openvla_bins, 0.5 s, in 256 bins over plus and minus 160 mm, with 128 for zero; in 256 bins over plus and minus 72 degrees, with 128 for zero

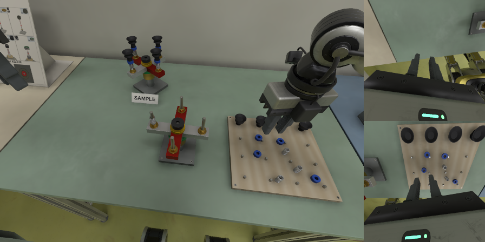R 217 16 395, 0 63 78, 100 -7 6, 23. L -313 -77 309, 0 63 78, 87 38 -30, 25. Base. Camera 1244, 0 -63 -78

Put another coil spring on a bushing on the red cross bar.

182 160 159 128 128 128 54 128 128 128 128 128 128 57 128 128 128
